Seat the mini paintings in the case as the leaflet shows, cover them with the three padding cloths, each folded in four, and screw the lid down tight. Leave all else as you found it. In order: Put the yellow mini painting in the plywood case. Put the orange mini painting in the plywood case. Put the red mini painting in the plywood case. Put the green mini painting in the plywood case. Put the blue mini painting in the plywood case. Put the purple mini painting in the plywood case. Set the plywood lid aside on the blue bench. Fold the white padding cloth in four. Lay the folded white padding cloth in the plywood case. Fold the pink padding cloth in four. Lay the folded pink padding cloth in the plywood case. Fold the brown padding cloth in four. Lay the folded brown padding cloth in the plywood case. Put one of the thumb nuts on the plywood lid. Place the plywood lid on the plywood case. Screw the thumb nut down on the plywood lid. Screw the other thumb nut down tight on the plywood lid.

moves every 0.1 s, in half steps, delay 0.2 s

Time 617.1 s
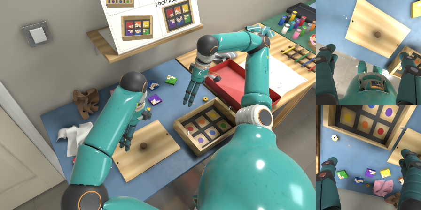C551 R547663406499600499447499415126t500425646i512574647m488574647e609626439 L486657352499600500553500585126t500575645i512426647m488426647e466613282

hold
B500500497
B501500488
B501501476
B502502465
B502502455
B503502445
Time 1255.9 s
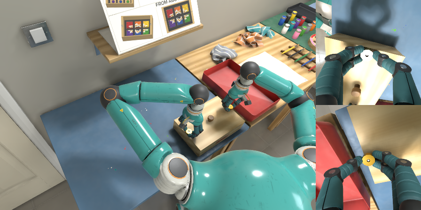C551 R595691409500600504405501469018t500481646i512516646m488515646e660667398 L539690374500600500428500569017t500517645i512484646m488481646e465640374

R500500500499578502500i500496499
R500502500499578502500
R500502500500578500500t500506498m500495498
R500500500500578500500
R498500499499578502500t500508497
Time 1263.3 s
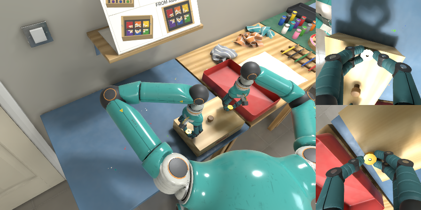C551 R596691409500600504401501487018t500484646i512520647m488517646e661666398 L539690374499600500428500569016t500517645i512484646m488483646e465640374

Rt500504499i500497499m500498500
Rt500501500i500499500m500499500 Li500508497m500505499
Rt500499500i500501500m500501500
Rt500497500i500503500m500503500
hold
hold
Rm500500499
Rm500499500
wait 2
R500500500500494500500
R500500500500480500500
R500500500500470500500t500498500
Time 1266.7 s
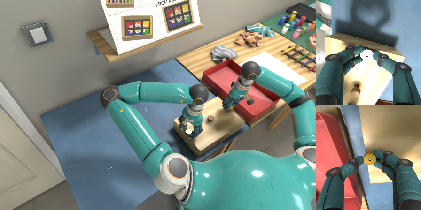C551 R595691409500600504413502451018t500483646i512519647m488518647e661667398 L539690374500600500428500569016t500517645i512484646m488482646e465640374

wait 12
R501500498500504500500
R501500498500512500500
R502500501500518500500t500511496i500490497m500492497
R500500500500522500500t500513495i500489497m500491497
R500500500500522500500i500489496
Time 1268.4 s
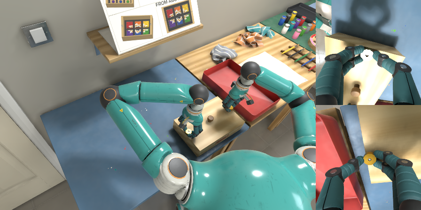C551 R595691409500600504411502454018t500483646i512519647m488517647e661667398 L539690374500600500428500569016t500517645i512484646m488482646e465640374

R500500500500520500500
R500500500500522500500
R500500500500522500500
R500500500500520500500
R500500500499520502500
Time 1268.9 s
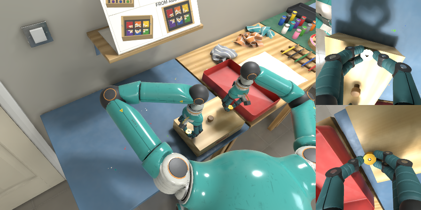C551 R595691409500600504404501473017t500483645i512518647m488517647e660667398 L539690374499600500428500569016t500517645i512484646m488482646e465640374

R500500500499522502500
R500500500500522500500t500511496i500491497m500493498
R500500500500520500500
R499500502500520500500
R500500500500522500500
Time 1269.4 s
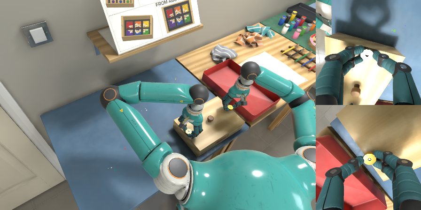C551 R596691409500600504400501493017t500483646i512518647m488516647e661667398 L539690374499600500428500569016t500517645i512484646m488482646e465640374

R502500501500522500500
R502500501500522500500
R500500500500522500500
R500500500500520500500
R499500502500520500500
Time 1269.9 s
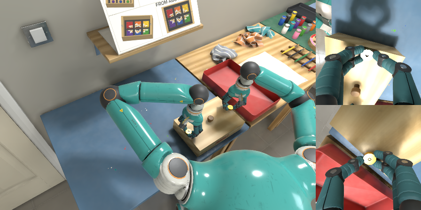C551 R596691409501600504401500514017t500483646i512518647m488516647e660666398 L539690374500600500428500569016t500517645i512484646m488482646e465640374

R500500500499522502500
R500500500499522502500
R500500500500520500500
R500500500500520500500
R500500500500518500500
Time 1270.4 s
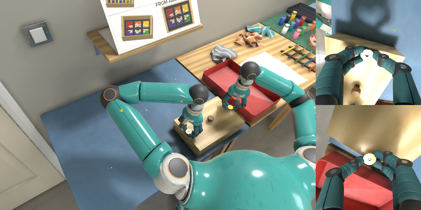C551 R596691409501600503406500534017t500483646i512518647m488516647e661666398 L539690374500600500428500569016t500517645i512484646m488482646e465640374

hold
hold
Rt500509497i500493498m500495498e504492499
Rt500503499i500497499m500498499
Rt500499500i500501500m500501500
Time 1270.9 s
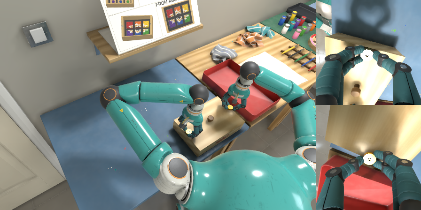C551 R596691409501600503410500544017t500483646i512518647m488516647e660666398 L539690374500600500428500569016t500517645i512484646m488482646e465640374

Rt500498500i500502500m500502500
Rt500497500i500503500m500503500
hold
Ri500501500
Ri500499500
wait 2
Re507490498
Re517468495
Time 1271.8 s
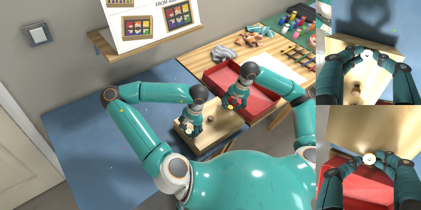C551 R596691409501600503410500544025t500479646i512521647m488520647e661665398 L539690374500600500428500569016t500517645i512484646m488482646e465640374

Re522452493
Re515446493
R502500501502500501500e519446490
Re515446488
R501500503500500500500e507458492
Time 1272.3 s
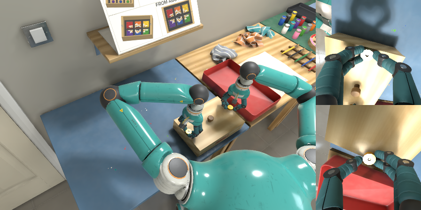C551 R596691409501600503410500545024t500479646i512521647m488520647e664656397 L539690374500600500428500569016t500517645i512484646m488482646e465640374

Re501476496
R500500500
hold
hold
Rt500504500i500496500m500497500
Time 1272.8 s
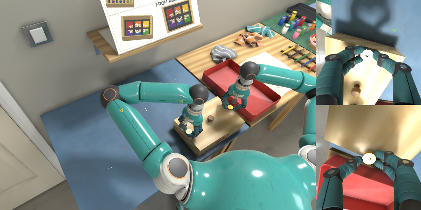C551 R596691409501600504411499545024t500479646i512520647m488520647e666647395 L539690374500600500428500569016t500517645i512484646m488482646e465640374

Rt500506500i500494500m500495500
Rt500506500m500495500
Rt500501499i500499499m500495500 Li500508498m500506498
Rt500505498i500495498m500498499
Rt500514494i500488495m500491496
Rt500523490i500481493m500485493
Rt500526487i500478491m500482492
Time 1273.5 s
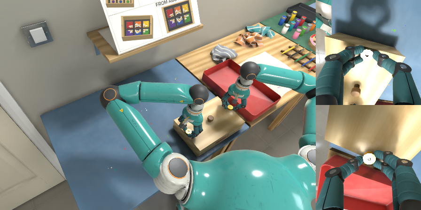C551 R596691409501600504411499545018t500482646i512518647m488516647e666647395 L539690374500600500428500569016t500517645i512484646m488482646e465640374

R500500500
hold
Rm500485494
Ri500478491
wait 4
R498500499500508500500
R499500497500516500500
R499500497500520500500
R499500497500520500500
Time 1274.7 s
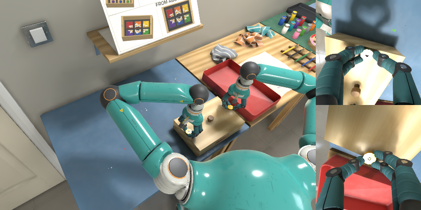C551 R596691409501600504412499547014t500484645i512518647m488512645e667647395 L539690374500600500428500569016t500517645i512484646m488482646e465640374

R499500497500520500500
R498500499500522500500
R498500499501522503500
R499500497501520503500m500487495
R498500499500520500500
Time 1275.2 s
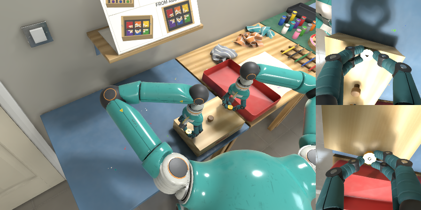C551 R596691409501600503422499563014t500484645i512518647m488512645e666646395 L539690374500600500428500569016t500517645i512484646m488482646e465640374

R498500499500520500500
R498500499500522500500
R498500499500522500500
R498500499499520502500
R498500499501520503500
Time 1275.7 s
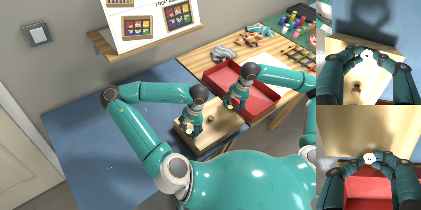C551 R596691409501600504436498577014t500484645i512518647m488512645e667646395 L539690374500600500428500569016t500517645i512484646m488482646e465640374

R498500499502520501500
R498500499500520500500
R498500499499522502500
R498500499499522502500
R498500499500520500500
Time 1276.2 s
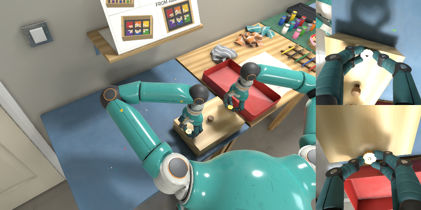C551 R596691408501600504452497588014t500485645i512518647m488512645e667646395 L539690374500600500428500569016t500517645i512484646m488482646e465640374

R498500499502520501500
R498500499502520501500
R497500501499522502500
R497500501499522502500
R498500499502520501500e501492498
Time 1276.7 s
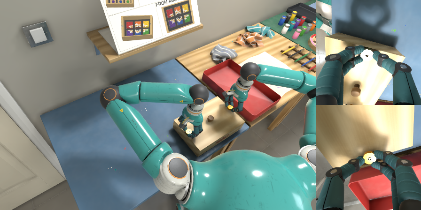C551 R596691408501600504470497595014t500485645i512518647m488512645e667645395 L539690374500600500428500569016t500517645i512484646m488483646e465640374

R498500499502520501500
R498500499499520502500t500523489i500476491
R499500502499520502500
R499500502502522501500
R497500501502522501500
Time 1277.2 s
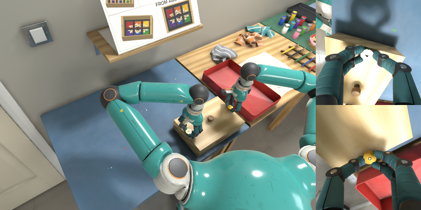C551 R596691408501600503489497599014t500485645i512519647m488512645e667644394 L539690374500600500428500569016t500517645i512484646m488483646e465640374

R497500501500520500500
R499500502499520502500
R499500502501520503500
R500500500502522501500
R497500501500522500500
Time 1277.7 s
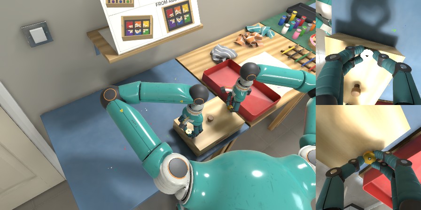C551 R596691408501600503509497600014t500484645i512518647m488512645e667644394 L539690374500600500428500569016t500517645i512484646m488482646e465640374

R497500501500520500500t500521490i500478490m500490496
R499500502500520500500t500518492i500481492m500493497
R500500500500520500500t500520491i500479491m500491496
R500500500501520503500t500523489i500477490m500489495
R500500500501520503500i500476490m500487495e503494497
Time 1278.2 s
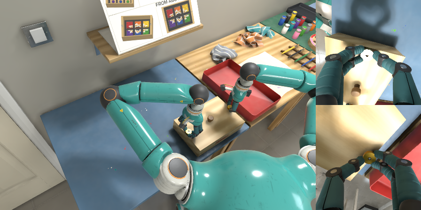C551 R596691408501600503528496596014t500484645i512518647m488512646e667644394 L539690374500600500428500569016t500517645i512484646m488483646e465640374

R499500502500520500500i500476489
R499500502500516500500m500488495
R499500502500510500500
R500500500500506500500
R500500500500506500500
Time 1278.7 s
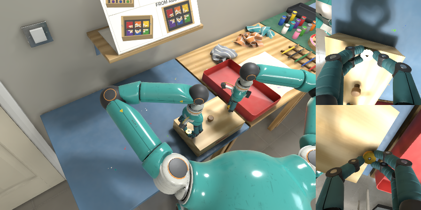C551 R595691408501600504545496589014t500484645i512518647m488512645e667643394 L539690374500600500428500569016t500517645i512484646m488482646e465640374

R500500500502508501500
R500500500502508501500
R500500500500506500500
R500500500500506500500
R500500500500508500500
